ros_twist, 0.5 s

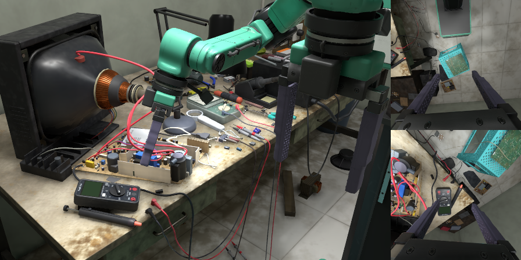R 342 -415 162, 36 -9 -93, 70 69 20, 80. L 415 -20 345, 0 0 -100, 0 100 0, 80. Camera 782 129 588, -65 -60 -47, -68 73 1

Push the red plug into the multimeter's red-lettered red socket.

right_twist: {linear: {x: 0.006, y: 0.001, z: -0.117}, angular: {x: 0.02, y: 0.23, z: -1.04}}
right_gripper: {position: 0.080}
left_twist: {linear: {x: 0.000, y: 0.000, z: 0.000}, angular: {x: 0.00, y: 0.00, z: 0.00}}
left_gripper: {position: 0.080}
